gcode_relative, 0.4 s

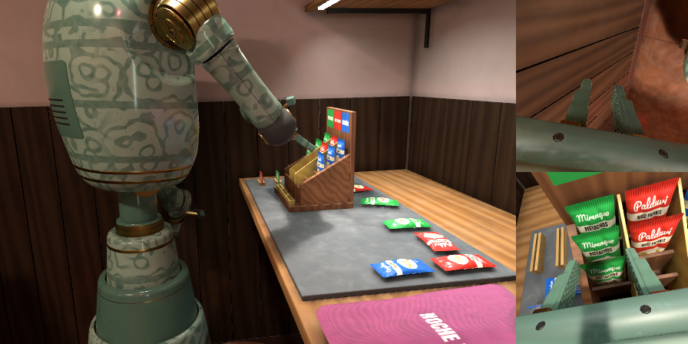R 525 -117 970, 69 -42 -59, -52 -85 0, 57. L 205 230 646, 16 58 -80, -57 -61 -56, 26. Base. Camera -414 -1008 1179, 62 75 -22, 77 -64 -2

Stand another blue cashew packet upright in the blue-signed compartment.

T1 G91 G1 X-1.5 Y0.7 Z3.4
